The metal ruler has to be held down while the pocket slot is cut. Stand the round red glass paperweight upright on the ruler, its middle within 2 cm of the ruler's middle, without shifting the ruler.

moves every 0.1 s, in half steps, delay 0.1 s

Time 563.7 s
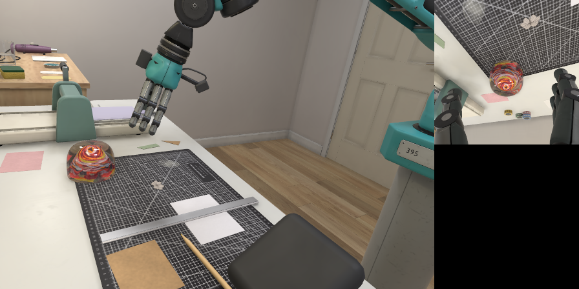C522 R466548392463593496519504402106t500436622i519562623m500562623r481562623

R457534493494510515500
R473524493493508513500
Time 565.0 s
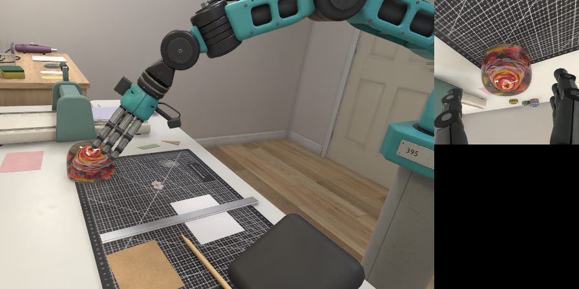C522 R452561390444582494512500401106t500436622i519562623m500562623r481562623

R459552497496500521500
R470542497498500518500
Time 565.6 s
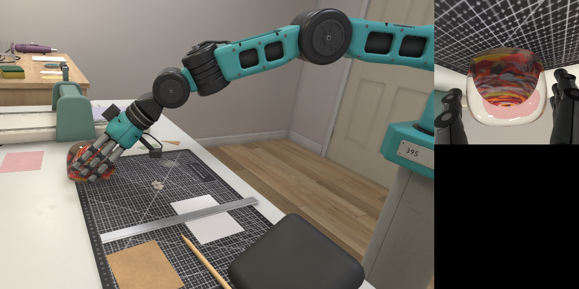C522 R442573389433573492512500401106t500436622i519562623m500562623r481562623

R500500500
hold
hold
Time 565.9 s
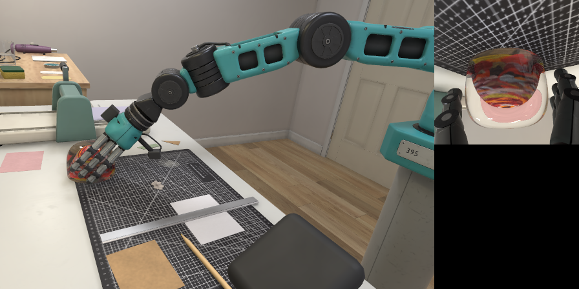C522 R442573389432573492512500401106t500436622i519562623m500562623r481562623

Rt500503500i500496500m500496500r500496500
Rt500505500i500495500m500495500r500495500
hold
Rt500504500i500496500m500496500r500496500
Rt500503500i500496500m500496500r500496500
Rt500503500i500496500m500496500r500496500
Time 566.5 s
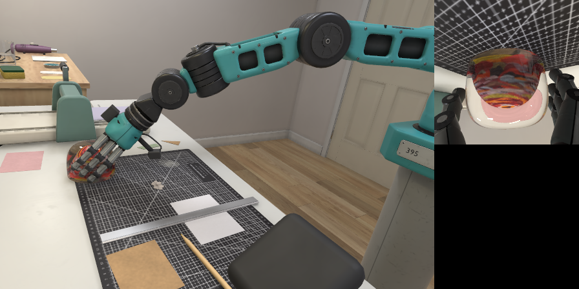C522 R442573389432573492512500401101t500441622i519557624m500557624r481557624

Rt500503500i500496500m500496500r500496500
Rt500503499i500496499m500496499r500496499
Rt500503500i500496500m500496500r500496500
Rt500503500i500496500m500501500r500496500
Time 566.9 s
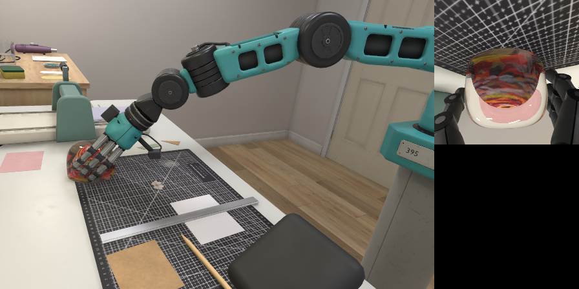C522 R442573389433573492512500401092t500445622i519551624m500552623r481551624

Rt500498500i500495500m500502500r500495500
Ri500500499
Ri500501500r500496500
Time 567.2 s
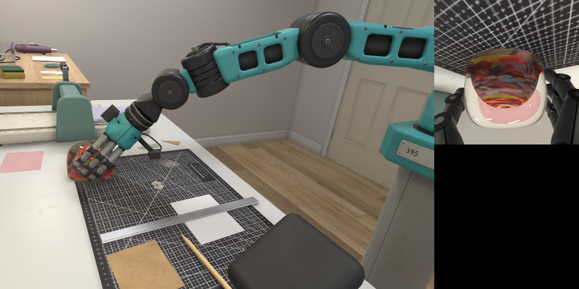C522 R442573389432573492512500401093t500445622i519550623m500553623r481548623

Rt500511502i500496501m500496501
Rt500525502i500488502m500488502r500490501
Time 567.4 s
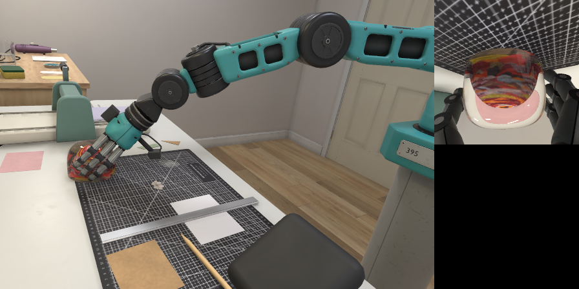C522 R442573389432573492512500401095t500443622i519550623m500553623r481546623

Rt500538499i500480501m500481502r500482501
R500498498t500539497i500478500m500481501r500479500
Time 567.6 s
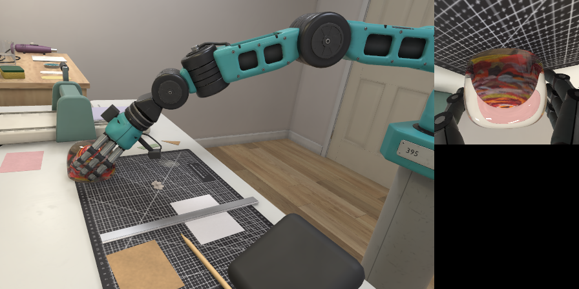C522 R442573389433573492512500401088t500448623i519549623m500550624r481546623

R500492498t500539496i500477500m500480501r500478499
R500482498
R500468498t500538496
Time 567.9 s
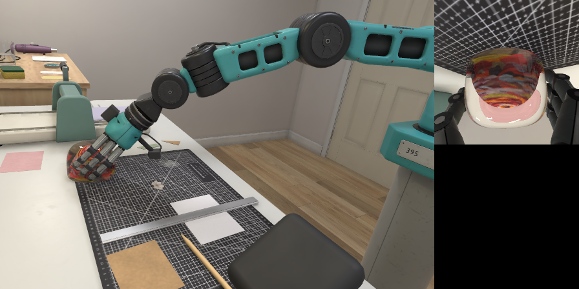C522 R442573389433574492512500401087t500448623i519549623m500550624r481546623

R502454498
R508452495
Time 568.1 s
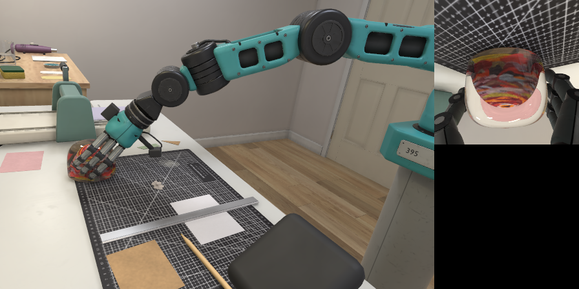C522 R443571388433574492512500401087t500448622i519549623m500550624r481546623

R513458492
R515468492
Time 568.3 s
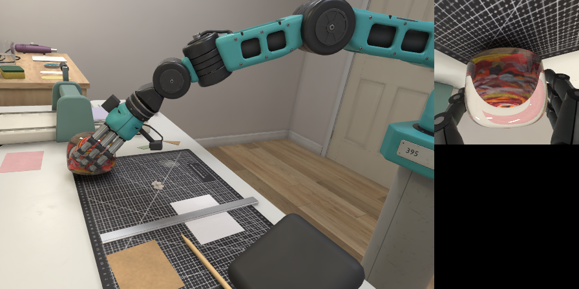C522 R443567388433574492512500401087t500448622i519549623m500550624r481546623

R511480495500498502500
R506490497
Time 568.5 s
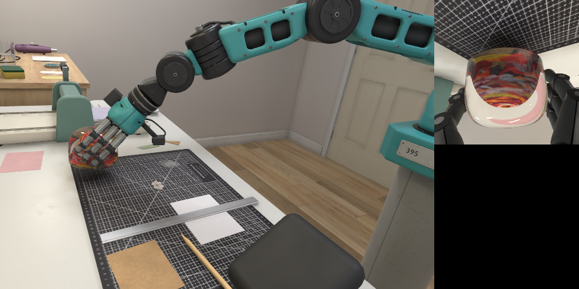C522 R445564387433573492512500401087t500448622i519549623m500550624r481546623

hold
hold
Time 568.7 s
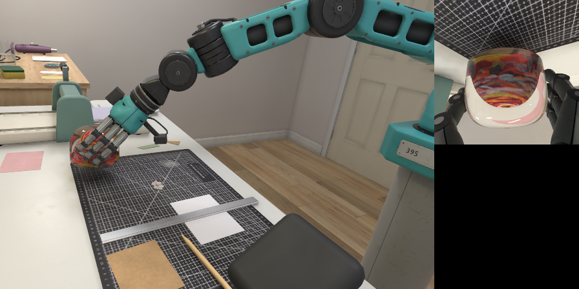C522 R445564387432573492513501401087t500448622i519549623m500550624r481546623

hold
R504494500
R513492492
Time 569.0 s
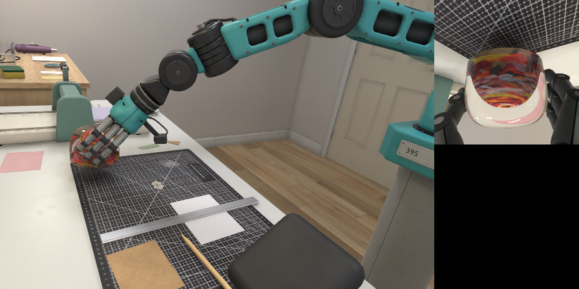C522 R445563387432573492513501401087t500448622i519549623m500550624r481546623

R528490485500498500500
R553486470498494500500
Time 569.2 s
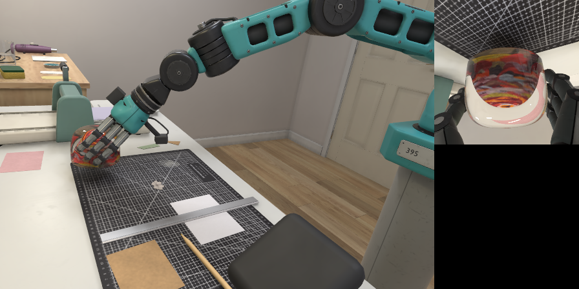C522 R446563387432573492513501401087t500448622i519549623m500550624r481546623

R576486461500492500500
R593486451500490500500
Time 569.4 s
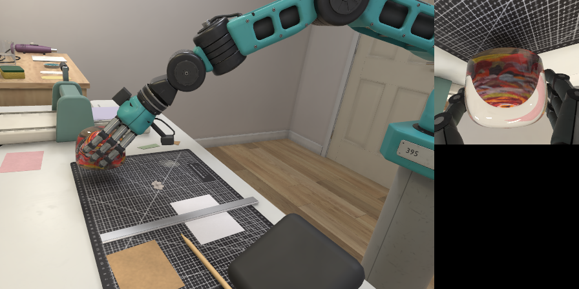C522 R451563384432573490514500401087t500448622i519549623m500550624r481546623

R601490446500490500500
R603492446500488500500
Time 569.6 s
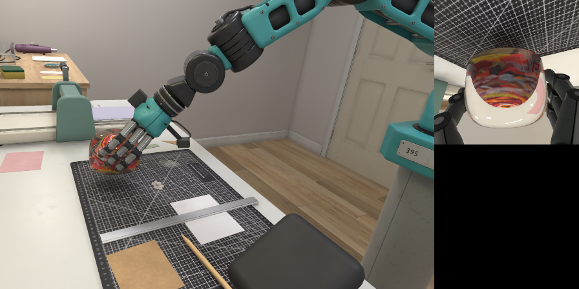C522 R461562379433573488518500402087t500448622i519549623m500550624r481546623

R602494444500488500500
R601498446500488498500
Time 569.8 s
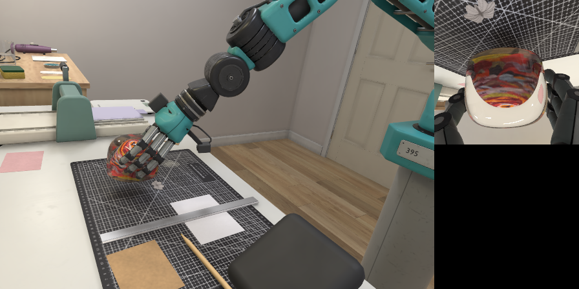C522 R471561373433573485522500402087t500448622i519549623m500550624r481546623

R599502447500486498500
R588506456500488500500
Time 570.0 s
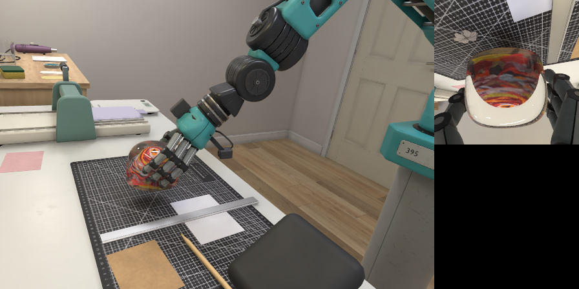C522 R482561367434573482526500403087t500448622i519549623m500550624r481546623

R570508464500490500500
R549510474500492500500
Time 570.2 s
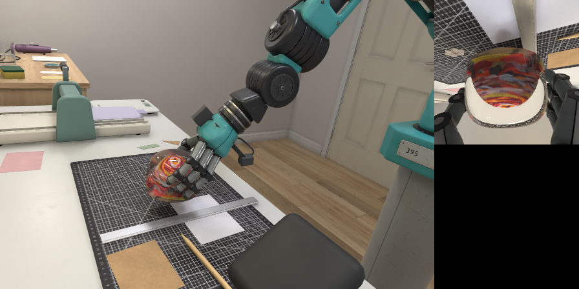C522 R492562362435573479531500405087t500448622i519549623m500550624r481546623

R528508485
R513504494
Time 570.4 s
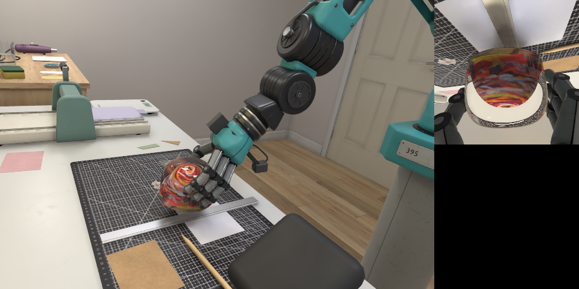C522 R497564359436573477534500406087t500448622i519549623m500550624r481546623

hold
R500494500
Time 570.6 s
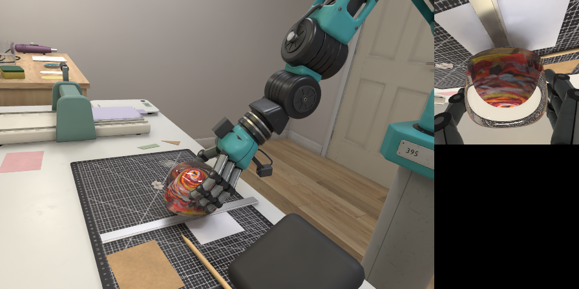C522 R499565358436573477534500406087t500448622i519549623m500550624r481546623

hold
hold
hold
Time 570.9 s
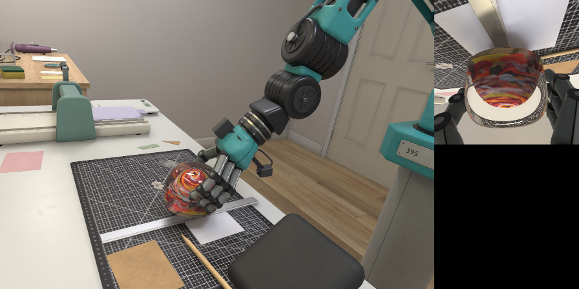C522 R499565358436573477534500406087t500448622i519549623m500550624r481546623

R502506500
R502518500
R502528500
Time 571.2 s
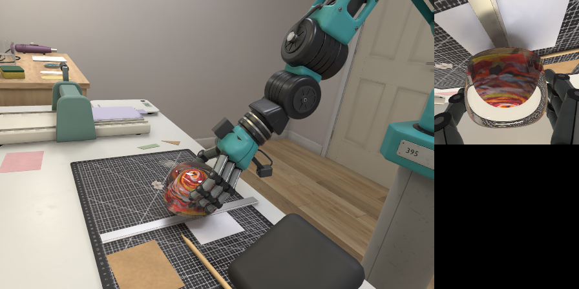C522 R499565358436573477534500406087t500448622i519549623m500550624r481546623

R500528502
R500522502
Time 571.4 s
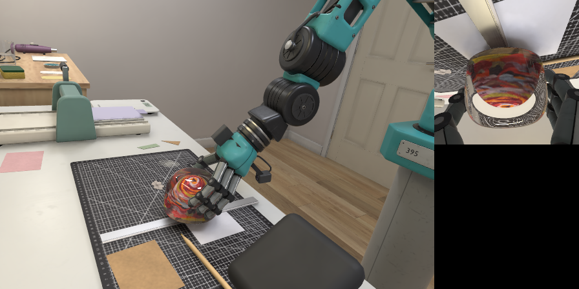C522 R499569358436573477534500406087t500448622i519549623m500550624r481546623

R502512500
R502502500
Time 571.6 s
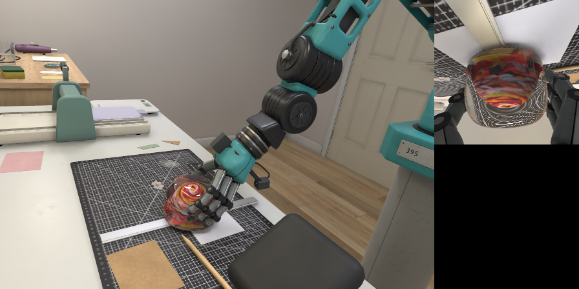C522 R499572358436573477534500406087t500448622i519549623m500550624r481546623

hold
hold
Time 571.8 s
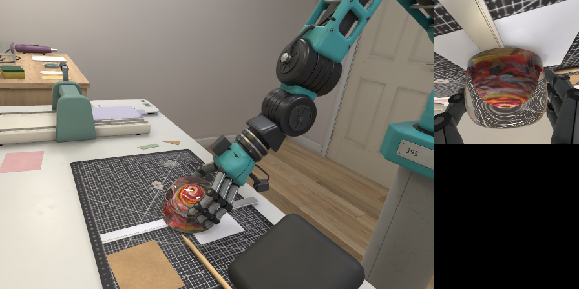C522 R499572358436573477534500406087t500448622i519549623m500550624r481546623

hold
R500502500t500520501i500488501m500490501r500489500
Rt500499500i500500501m500500501r500500501
Ri500501500m500501500r500501500
hold
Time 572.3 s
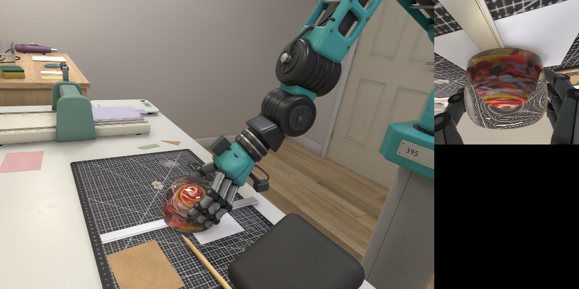C522 R499573358436573477534500406089t500447622i519549623m500551624r481547623

Rt500500501i500501500m500501500r500501500
Rt500499500
Rt500496500i500505500m500505500r500505500
Rt500492499i500508500m500508500r500509500
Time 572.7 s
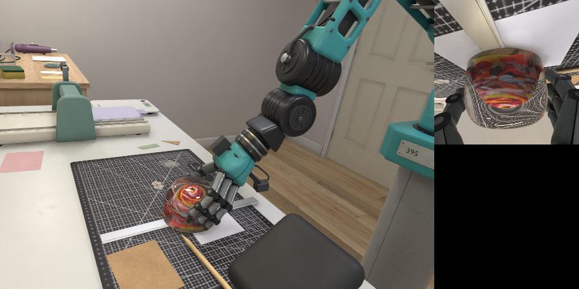C522 R499573358436573477534500406093t500445622i519551623m500553624r481549624

Rt500491499i500510500m500508499r500509500
Rt500493500r500510500
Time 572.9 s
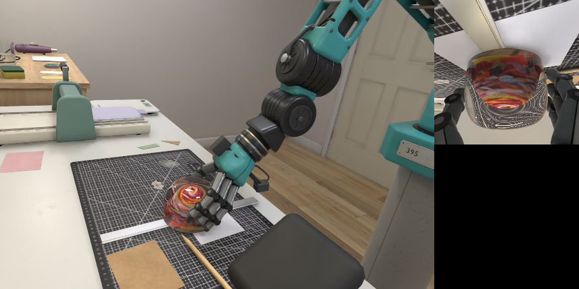C522 R499573358436573477534500406100t500442622i519555623m500557624r481553624

Rm500503500
Ri500501500
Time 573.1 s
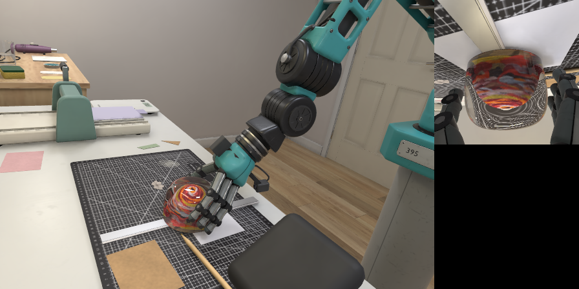C522 R499573358436573477534500406106t500438621i519561623m500561623r481558624

hold
Rt500501500
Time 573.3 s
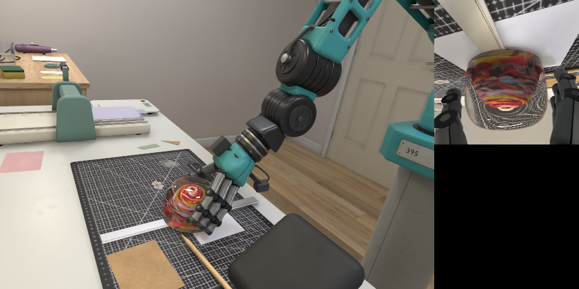C522 R499573358436573477534500406106t500435621i519563623m500563623r481563623

R504494502
R513484505
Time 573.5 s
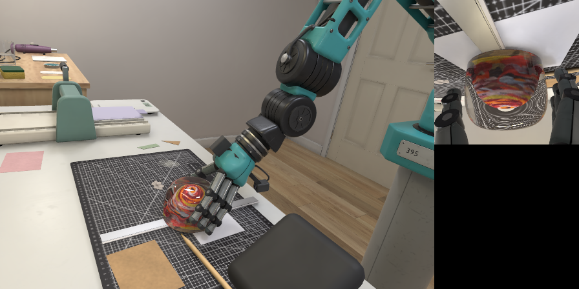C522 R499573358436573477534500406106t500436622i519563623m500563623r481563624

R527466509
R542446515
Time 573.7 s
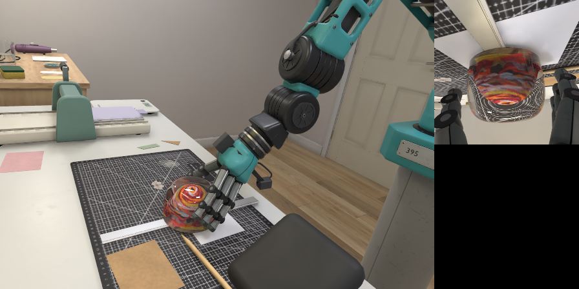C522 R501571359436573477534500406106t500436622i519563623m500563623r481563624

R555428520
R561418523
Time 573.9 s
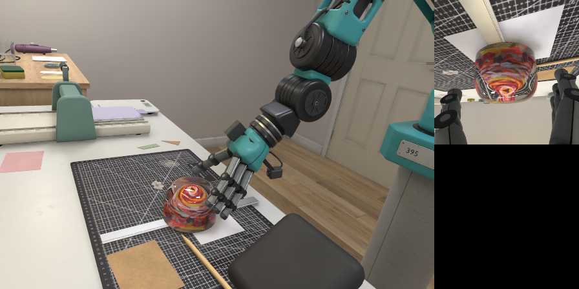C522 R506564361436573477534500406106t500436622i519563623m500563623r481563624

R561422521
R557434520
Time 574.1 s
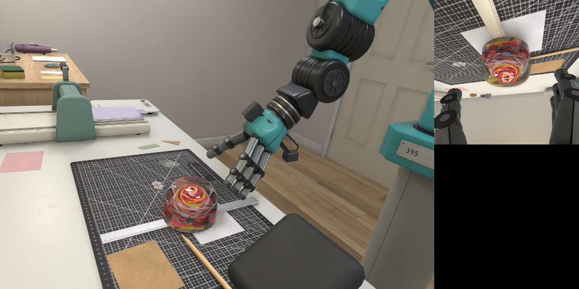C522 R510557363436573477534500406106t500436622i519563623m500563624r481563624

R546454515
R534472512
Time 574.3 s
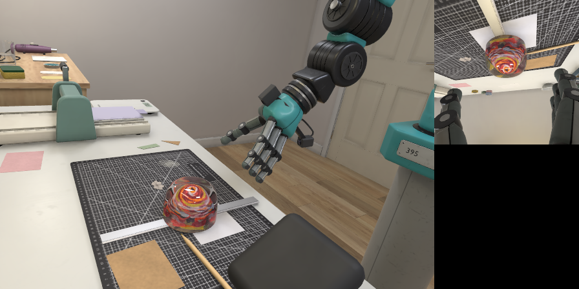C522 R518549365436573477534500406106t500436621i519563623m500563624r481563624

R519488508
hold
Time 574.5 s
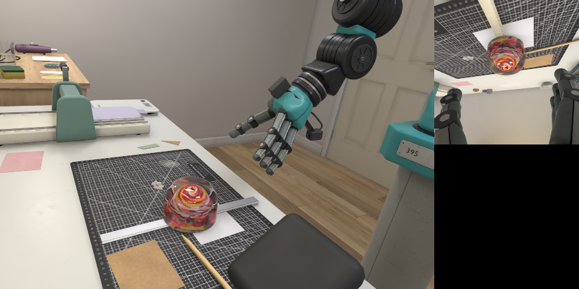C522 R521547366436573477534500406106t500436621i519563623m500563624r481563624

hold
hold
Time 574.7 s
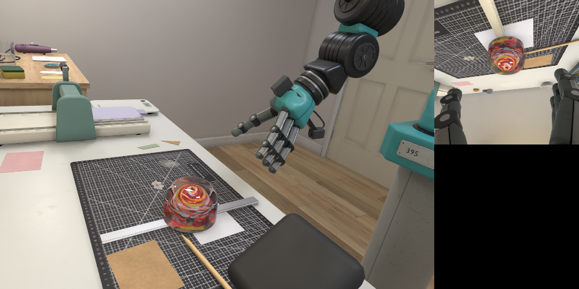C522 R521546367436573477534500406106t500436621i519563623m500563624r481563624

hold
hold
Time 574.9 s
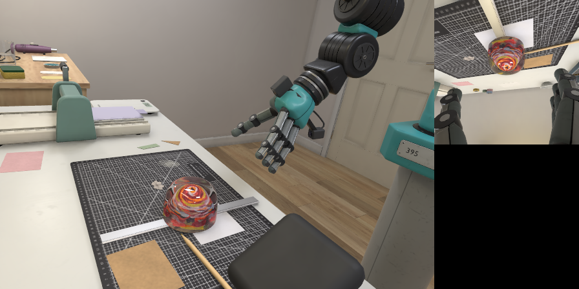C522 R521546367436573477534500406106t500436621i519563623m500563624r481563624

hold
hold
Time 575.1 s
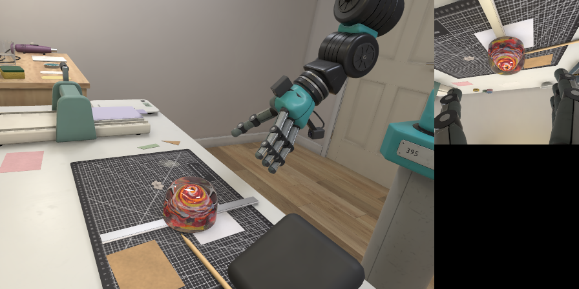C522 R521546367436573477534500406106t500436621i519563623m500563624r481563624

hold
hold
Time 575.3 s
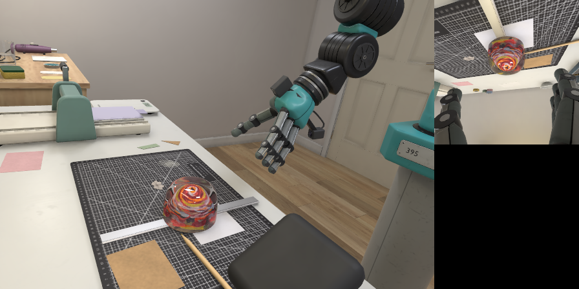C522 R521546367436573477534500406106t500436621i519563623m500563624r481563624

done
